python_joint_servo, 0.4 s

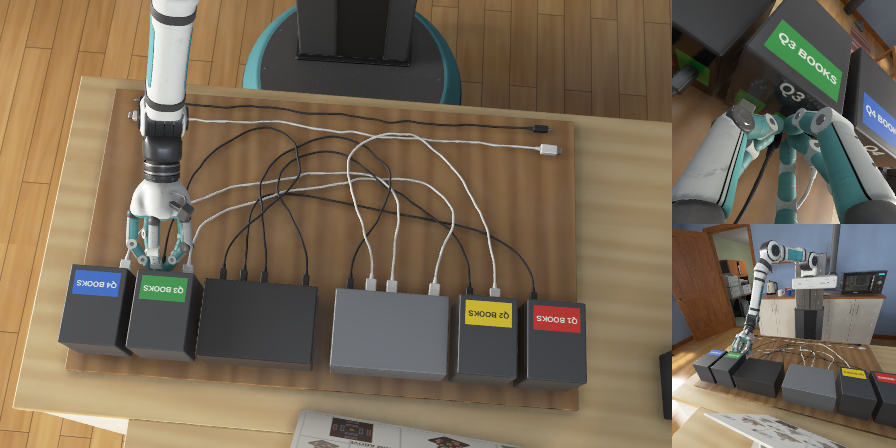R joints 32 75 83 -45 -38 126, 727 -292 76, 83 -1 -56, -18 -95 -24, 13, tips 0 -13 144, 12 -4 143, 7 10 143, -7 17 146, -15 -9 145. Torso joints 852. Base. Camera 1074 30 1412, -31 -2 -95, -7 100 0
arm.servo_j([0.562, 1.304, 1.443, -0.777, -0.656, 2.202])
arm.gripper.move(0.013)
arm.move_thumb(0.000, -0.013, 0.144)
arm.move_index(0.012, -0.004, 0.143)
arm.move_middle(0.007, 0.010, 0.143)
arm.move_ring(-0.007, 0.017, 0.146)
arm.move_little(-0.015, -0.009, 0.145)
torso.move(0.852)
base.move(0.000, 0.000, 0.000)

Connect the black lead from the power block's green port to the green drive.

arm.servo_j([0.592, 1.327, 1.478, -0.753, -0.784, 2.148])
arm.gripper.move(0.035)
arm.move_thumb(0.000, -0.026, 0.147)
arm.move_index(0.024, -0.008, 0.147)
arm.move_middle(0.015, 0.021, 0.147)
arm.move_ring(-0.015, 0.022, 0.146)
arm.move_little(-0.025, -0.009, 0.146)
